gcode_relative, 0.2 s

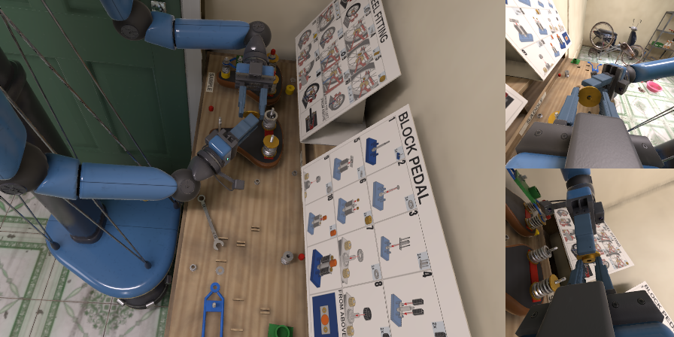R 482 -1 196, 65 74 20, 0 -26 97, 22. L 481 27 204, -1 -97 -26, -100 1 -1, 40. Base. Camera 432 -544 865, 7 52 -85, 99 3 11

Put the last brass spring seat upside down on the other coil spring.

T1 G91 G1 X0.3 Y0.0 Z0.3 A0.0 B0.0 C0.0 S33.2
T2 G91 G1 X0.0 Y0.0 Z0.0 A0.0 B0.0 C0.0 S34.1
